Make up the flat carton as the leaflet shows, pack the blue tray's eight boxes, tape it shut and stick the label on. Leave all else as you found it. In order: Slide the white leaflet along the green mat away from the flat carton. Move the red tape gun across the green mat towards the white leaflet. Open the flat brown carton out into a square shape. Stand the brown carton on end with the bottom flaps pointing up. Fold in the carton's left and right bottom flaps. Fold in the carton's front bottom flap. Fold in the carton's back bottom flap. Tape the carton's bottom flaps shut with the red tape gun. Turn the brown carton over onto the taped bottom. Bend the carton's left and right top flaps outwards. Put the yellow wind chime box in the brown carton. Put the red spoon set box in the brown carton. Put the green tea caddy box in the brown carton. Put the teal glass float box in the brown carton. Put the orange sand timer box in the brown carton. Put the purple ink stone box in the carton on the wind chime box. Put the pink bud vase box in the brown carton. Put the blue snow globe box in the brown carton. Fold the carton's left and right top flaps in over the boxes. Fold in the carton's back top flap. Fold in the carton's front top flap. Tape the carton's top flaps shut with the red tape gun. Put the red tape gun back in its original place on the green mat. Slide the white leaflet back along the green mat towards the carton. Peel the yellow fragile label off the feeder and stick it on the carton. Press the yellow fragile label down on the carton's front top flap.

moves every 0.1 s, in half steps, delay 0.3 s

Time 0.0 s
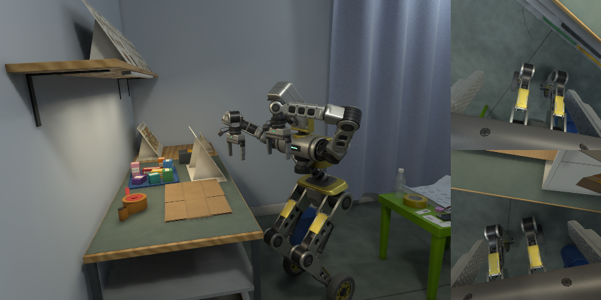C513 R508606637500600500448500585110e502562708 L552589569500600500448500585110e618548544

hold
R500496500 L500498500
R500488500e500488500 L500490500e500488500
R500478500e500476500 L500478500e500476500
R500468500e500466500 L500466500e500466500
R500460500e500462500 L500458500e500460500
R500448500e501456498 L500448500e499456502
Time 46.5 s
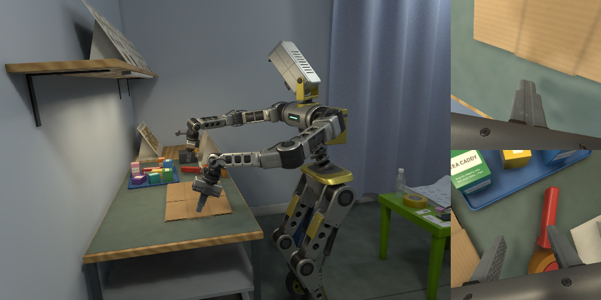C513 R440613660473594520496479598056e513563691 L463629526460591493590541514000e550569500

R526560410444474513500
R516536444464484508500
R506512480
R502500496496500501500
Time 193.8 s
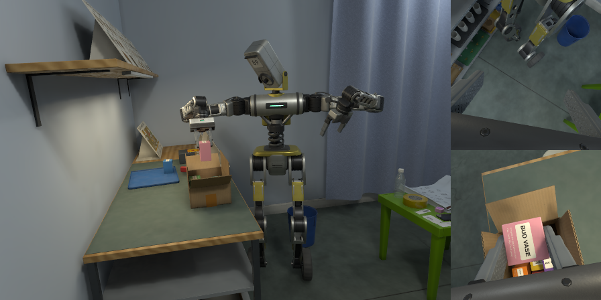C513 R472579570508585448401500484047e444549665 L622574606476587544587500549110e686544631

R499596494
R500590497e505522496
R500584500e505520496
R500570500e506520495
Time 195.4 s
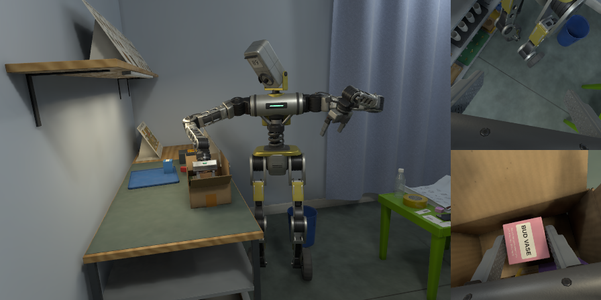C513 R471617567509585447401500484053e446559665 L622574606476587544587500549110e686544631

R498394520500500500503
R481426546504500501500
R464462573507500500507
R451486591509502501500
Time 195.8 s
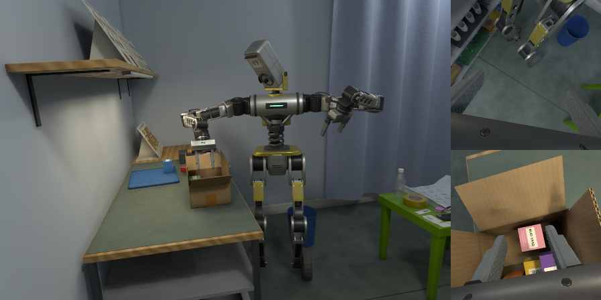C513 R471593570508585447401500484053e444552668 L622574606476587544587500549110e686544631

R447498600509502501504
R446502604510500500500
R445502606510500500503
R444500605510502500500
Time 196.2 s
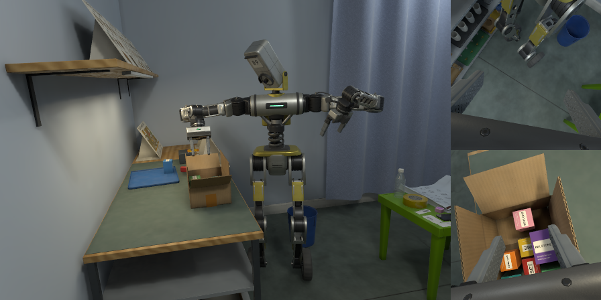C513 R463585586507587451401499485064e440546684 L622574606476587544587500549110e686544631

R446502604512502501504e515468595
R446502604510500503500e523474588
R445502603509500501503
R445508606512502501500
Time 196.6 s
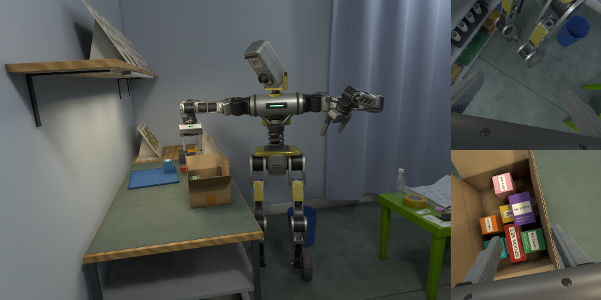C513 R451585608506590457401500486071e442539706 L622574606476587544587500549110e686544631

R446514604512502501500
R446522602512500501500
R446528602509500501500
R447532600509502501500
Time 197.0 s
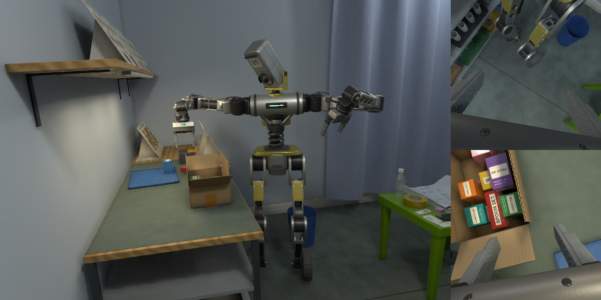C513 R439586630505593464401500486074e448533723 L622574606476587544587500549110e686544631

R447532600510502503500
R447534600512502501500e527498534
R447534600512502501500e523504529
R446534602509500501500
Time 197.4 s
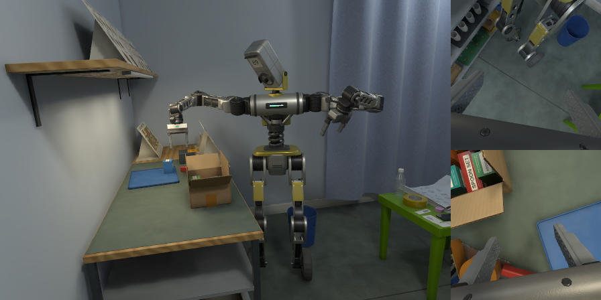C513 R428592651504595470401500487074e456530734 L622574606476587544587500549110e686544631

R448534603510500503500
R449534601512502501500
R447532600512502501500
R447532600509502501500
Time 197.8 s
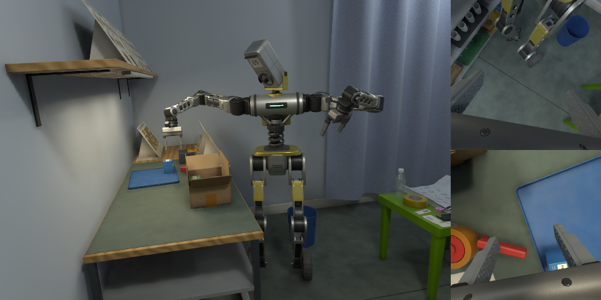C513 R416600673503597477401500487074e460530740 L622574606476587544587500549110e686544631

R452530594509500501500
R469520559506500502500
hold
hold
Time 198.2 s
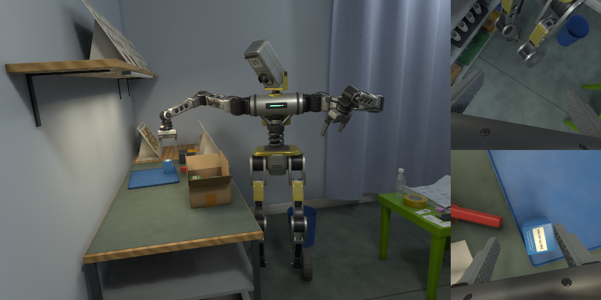C513 R405607694502599484401500489074e461532741 L622574606476587544587500549110e686544631

R500498500
hold
R500504500
R500530497
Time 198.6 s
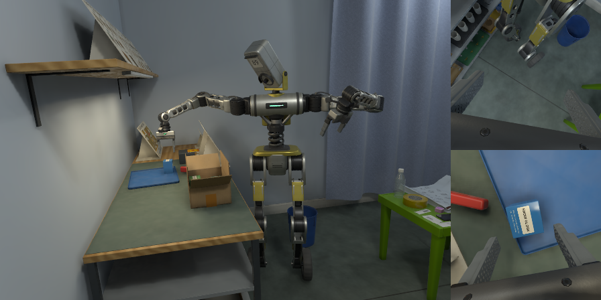C513 R402608699501599486401500488074e461533741 L622574606476587544587500549110e686544631

R500558497500502500500
R498564499
R499554502
R500544500
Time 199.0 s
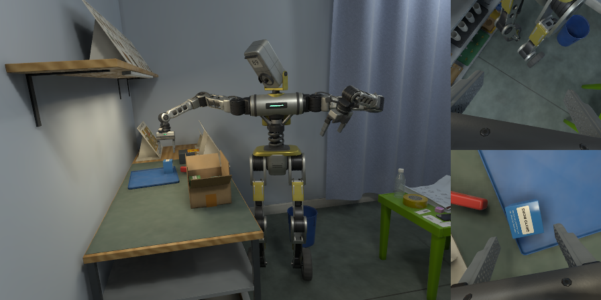C513 R402612699501599486401500489074e460535740 L622574606476587544587500549110e686544631

R500538500
R500522500
hold
R500500500
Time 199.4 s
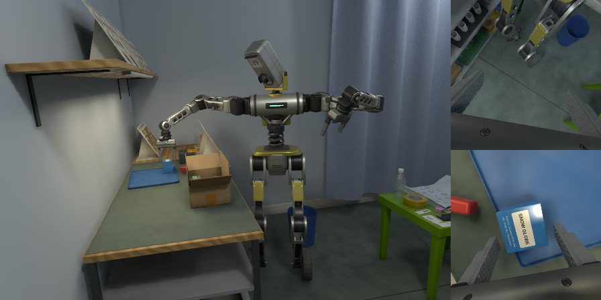C513 R402624699501599486401500490074e458538738 L622574606476587544587500549110e686544631

R500500500500500500478
hold
hold
R500500500500500500495
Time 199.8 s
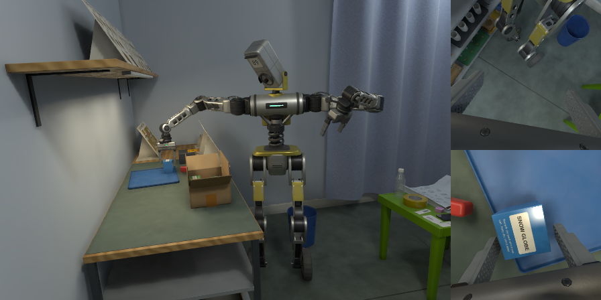C513 R402626699501599486401499489072e458539738 L622574606476587544587500549110e686544631

R500492500
R500452500
R501408498
R504386495
R509392487500498500500
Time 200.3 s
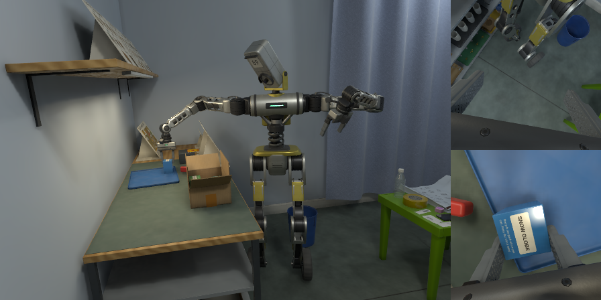C513 R402624699501599486401500489055e458537739 L622574606476587544587500549110e686544631

R525416459500486500500
R543440430500472500500
R553454413500464500500
R557460408500462500500
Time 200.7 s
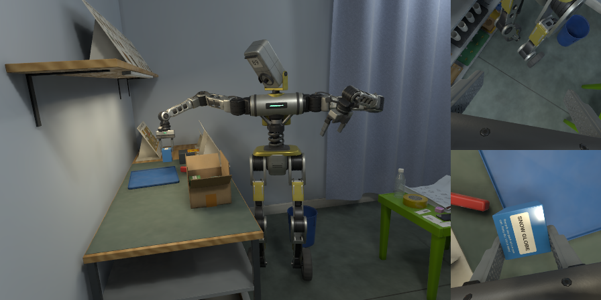C513 R403602697501599486401499488055e462529741 L622574606476587544587500549110e686544631

R558460406500462497500e478502476
R558460406500464497500
R558460406498464499500
R558460406500464500500
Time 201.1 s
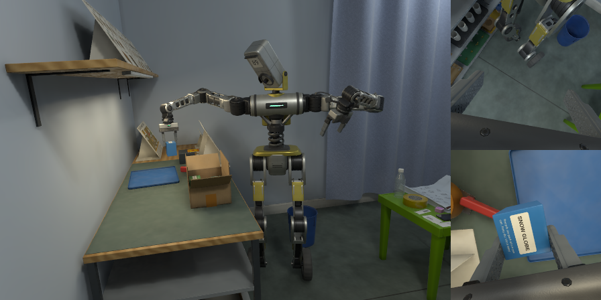C513 R415592679504599488407499463055e460527738 L622574606476587544587500549110e686544631

R557458408500464500500
R557460408498464499500
R559460409498464499500
R560462407500464500500
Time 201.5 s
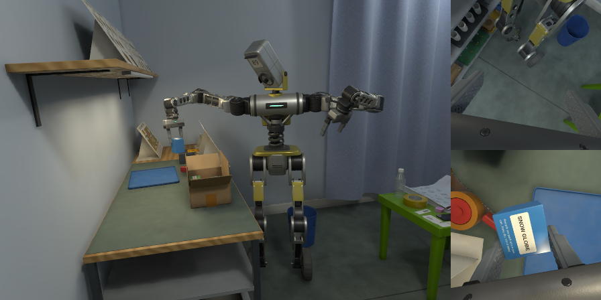C513 R427583659508599490421500439055e453528729 L622574606476587544587500549110e686544631

R558468406500464500500
R558478404498464499500
R559490405498464499500
R561498403500464500500
